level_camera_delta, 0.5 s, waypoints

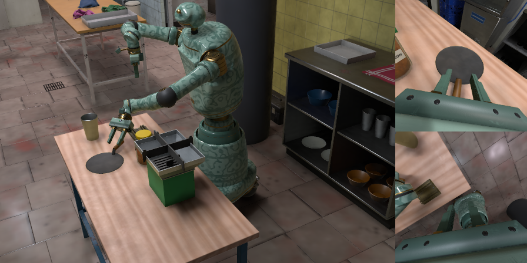R -360 847 2138, 0 100 0, -14 0 99, 32. L -445 1049 1769, -32 52 -79, -93 0 38, 44. Base. Camera 1111, -2 49 87, 100 4 0

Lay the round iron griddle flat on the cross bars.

R500500500 L499534494499500502500 B500500500
